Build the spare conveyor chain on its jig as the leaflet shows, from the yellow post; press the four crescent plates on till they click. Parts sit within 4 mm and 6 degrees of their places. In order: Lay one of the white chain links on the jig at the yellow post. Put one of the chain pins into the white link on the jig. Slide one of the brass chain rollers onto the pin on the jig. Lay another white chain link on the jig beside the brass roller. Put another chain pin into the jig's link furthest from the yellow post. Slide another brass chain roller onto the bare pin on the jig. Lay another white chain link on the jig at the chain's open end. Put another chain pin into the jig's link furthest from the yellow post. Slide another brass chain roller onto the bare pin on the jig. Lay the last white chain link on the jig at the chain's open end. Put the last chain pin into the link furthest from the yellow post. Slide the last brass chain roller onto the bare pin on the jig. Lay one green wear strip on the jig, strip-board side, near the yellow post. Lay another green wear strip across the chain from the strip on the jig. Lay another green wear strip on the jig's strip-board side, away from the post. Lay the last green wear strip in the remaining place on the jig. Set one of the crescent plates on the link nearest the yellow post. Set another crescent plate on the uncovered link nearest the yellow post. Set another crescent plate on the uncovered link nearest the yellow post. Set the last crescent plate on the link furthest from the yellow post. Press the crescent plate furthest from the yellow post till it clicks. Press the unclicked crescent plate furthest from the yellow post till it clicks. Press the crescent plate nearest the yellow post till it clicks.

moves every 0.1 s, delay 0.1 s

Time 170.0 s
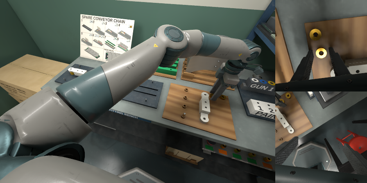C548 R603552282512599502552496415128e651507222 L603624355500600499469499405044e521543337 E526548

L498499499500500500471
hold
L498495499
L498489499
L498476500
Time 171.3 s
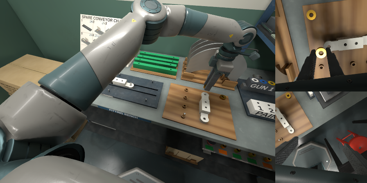C548 R603552282512599502552496415128e652507222 L587609357500600500469500405028e502527348 E526548

L427499510e433488525
L426499510
L426499510
L426499511
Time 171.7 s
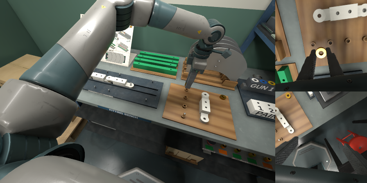C548 R603552282512599502552496415128e652507222 L563608361500600500469500405028e479521358 E526548

L427499511
L427499511e432497507
L427499510e432497503
L427498510e432497499
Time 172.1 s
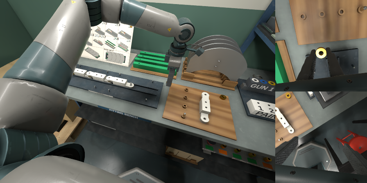C548 R603552282512599502552496415128e652507222 L539608365500600500469500405028e456520362 E526548

L427499510
L427499511
L427499510
L431500510
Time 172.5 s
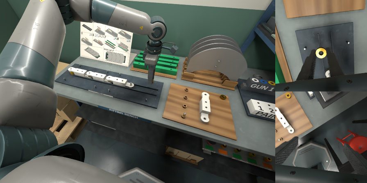C548 R603552282512599502552496415128e652507222 L514608369500600500469500405028e432519361 E526548

L437501509e442508486
L451506506e457507488
L469511503
L485512501
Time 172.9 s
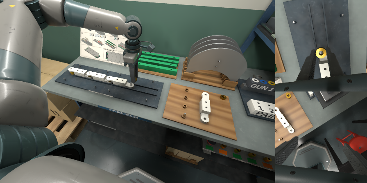C548 R603552282512599502552496415128e652507222 L493609372501600499469500405028e411522356 E526548

hold
L499503500
hold
hold
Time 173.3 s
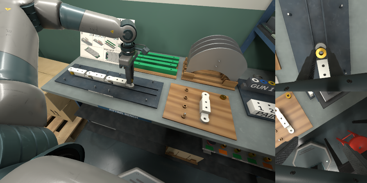C548 R603552282512599502552496415128e652507222 L489612372500600499469499405028e408524356 E526548

hold
hold
hold
L500499499
L501499498
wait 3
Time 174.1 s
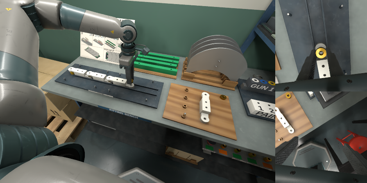C548 R603552282512599502552496415128e652507222 L490612372500600499469499405028e409524356 E526548

hold
L499500500
L500502500501500499500
L500504500
L500505500
L500506500
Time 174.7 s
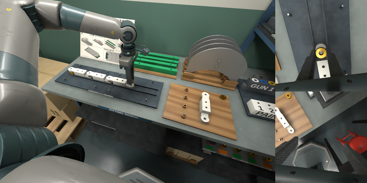C548 R603552282512599502552496415128e652507222 L490613372500600500469500405028e408524356 E526548

L500506499
L500506499
L499506499
L499506499
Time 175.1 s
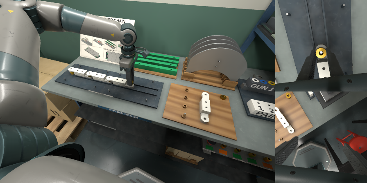C548 R603552282512599502552496415128e652507222 L490615372501600500469500405028e409526356 E526548

L499506499
L500506499
L500506499
L500504499
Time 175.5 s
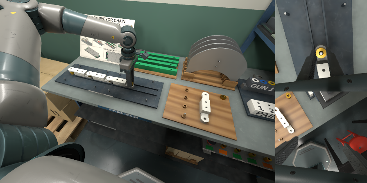C548 R603552282512599502552496415128e652507222 L490618372501600500469500405028e409527357 E526548

hold
hold
L500500499500500500512
hold
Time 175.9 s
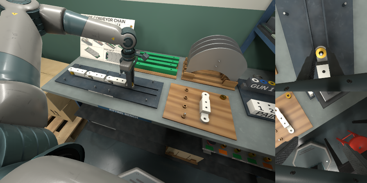C548 R603552282512599502552496415128e652507222 L490619372501600500469500405028e409527357 E526548

hold
hold
L499498500
L499491500
L500483499
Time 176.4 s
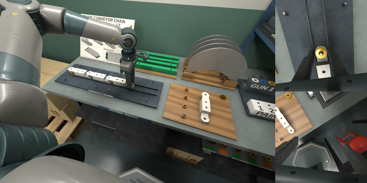C548 R603552282512599502552496415128e652507222 L490619372500600500469500405040e409528357 E526548

L505469497501503500500
L513461493501507500512e511478498
L532461486500516500500
L551468479500524501500
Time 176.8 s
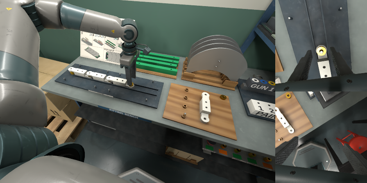C548 R603552282512599502552496415128e652507222 L492609371501600501465501406052e409524356 E526548

L566475472500532501500
L574479469500535500500e572486512
L577482467500537500500e575487508
L577485467500538500500e578491505
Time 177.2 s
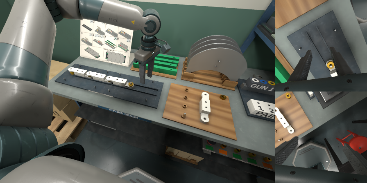C548 R603552282512599502552496415128e652507222 L514601363500600500434500425052e427517359 E526548

L578491466500538500500e579497502
L578498467500538499500e581504499
L578506467500538499500e580511496
L577513467500538499500e579517493
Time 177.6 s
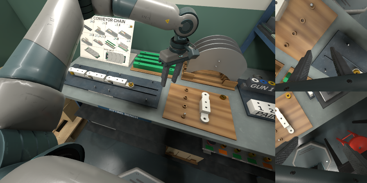C548 R603552282512599502552496415128e652507222 L540598352499600500408500461052e454515360 E526548

L576519467500538499500e578523489
L574523468500537499500e576526485
L570524471500535499500
L563522474500531499500
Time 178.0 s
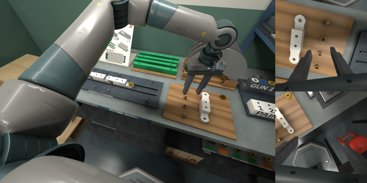C548 R603552282512599502552496415128e652507222 L566605341499600500400499504052e480521357 E526548

L548517480500524499500
L533511486501517499500
L516506493501509499500
L506502497
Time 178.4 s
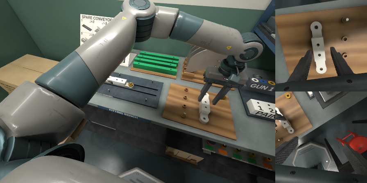C548 R603552282512599502552496415128e651507222 L582610334499600500405499532052e499528351 E526548

L500500500500501499500
hold
L499499500
hold
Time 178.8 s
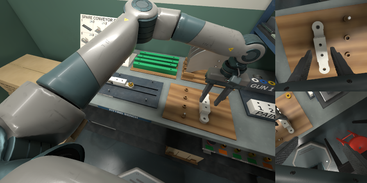C548 R603552282512599502552496415128e652506222 L583611334500600500406500534052e500529350 E526548

L499502500
L499506500
L499513501
L499519501500499500500
L499522501
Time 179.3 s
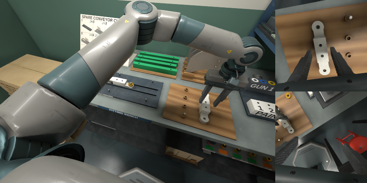C548 R603552282512599502552496415128e652507222 L583614334500600500406500533052e501530350 E526548

L499520500
L499514499
hold
L498502499
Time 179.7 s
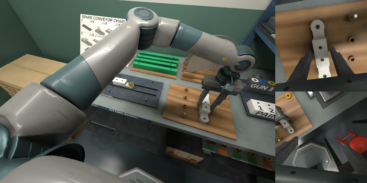C548 R603552282512599502552496415128e652507222 L583620334500600500405500533052e501535351 E526548

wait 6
L498499500
hold
hold
hold
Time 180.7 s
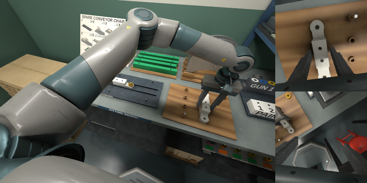C548 R603552282512599502552496415128e652507222 L583621335500600500405500533052e501535351 E526548

L499499500500500499460
L499499500500500499460
L499499500500500500460
L499499499500500500490
L499497499500500500490
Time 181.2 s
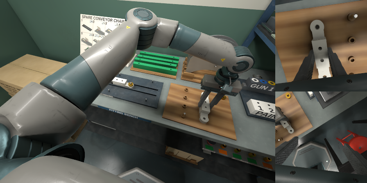C548 R603552282512599502552496415128e652507222 L583621335500600500406500533035e501535351 E526548

L499491499500500500490
L499482499
L498468500e498480497
L496457501500498500500
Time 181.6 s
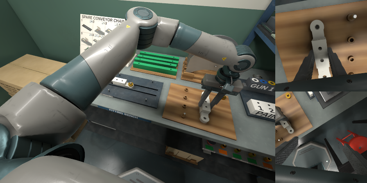C548 R603552282512599502552496415128e652507222 L583619334500600500405500533035e501534351 E526548

L485459506500491499500
L471469511500483500500
L453483519500474500500
L441491524500467500500
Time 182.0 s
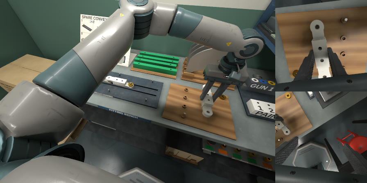C548 R603552282512599502552496415128e651507222 L579607336501600500403500525035e496525352 E526548

L434496527500463500500
L432498527500461500500e437488517
L432498527499460501500e437490514
L432498528499460501500e436489510
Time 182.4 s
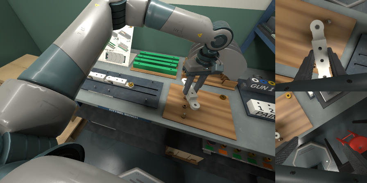C548 R603552282512599502552496415128e652507222 L559605345501600501401501485035e476521358 E526548

L432498528499460501500
L432498528500461500500
L431498527500461500500
L432498527500461500500e435497498
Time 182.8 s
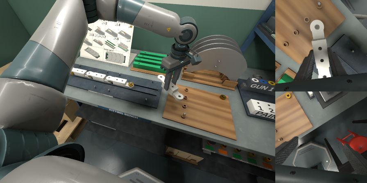C548 R603552282512599502552496415128e652507222 L537605354500600500419500441035e454517361 E526548

L434499526500462501500e439498495
L439502524500465501500e446501494
L452511519500472501500e459507496
L466521513500480501500
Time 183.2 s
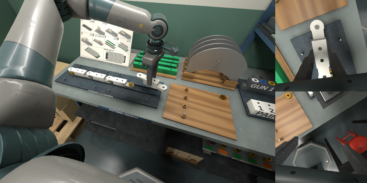C548 R603552282512599502552496415128e652507222 L515604363500600500452500412035e432517360 E526548

L482525507500489500500
L492523503
L497514500
L499506499
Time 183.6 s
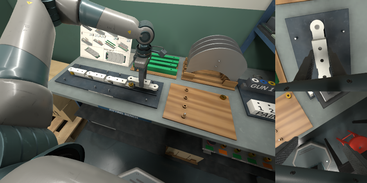C548 R603552282512599502552496415128e652507222 L506612367500600500469500405035e425521360 E526548

hold
hold
hold
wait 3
L500499499
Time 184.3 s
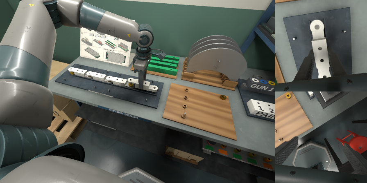C548 R603552282512599502552496415128e652507222 L506614367500600500469500405035e425522360 E526548

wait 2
L500500500
L500502500
L500504500
L499505500500500501500
L499506499
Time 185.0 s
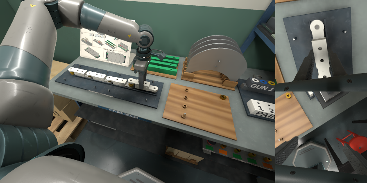C548 R603552282512599502552496415128e652507222 L506615367500600500469500405035e425523361 E526548

L499505499
L500504498
L499503498
L499504498
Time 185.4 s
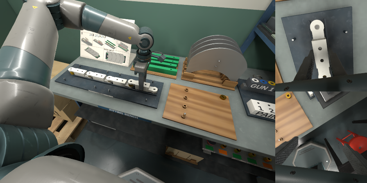C548 R603552282512599502552496415128e652507222 L506617367500600500469500405035e425524361 E526548

L499506499
L499508499
L499510499
L500499500500500500500
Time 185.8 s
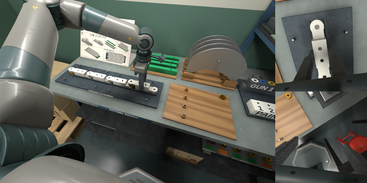C548 R603552282512599502552496415128e652507222 L506617368500600501469501405035e426524361 E526548

L499499500499500500500
hold
hold
hold
